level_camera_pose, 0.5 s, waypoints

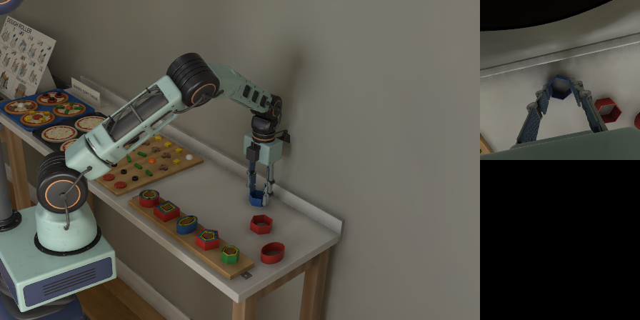R 98 940 1511, -1 100 1, 72 1 -69, 47. Base. Camera 968, 2 48 88, 100 -5 0
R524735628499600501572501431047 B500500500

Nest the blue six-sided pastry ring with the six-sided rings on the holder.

R524730627499600501572501431041
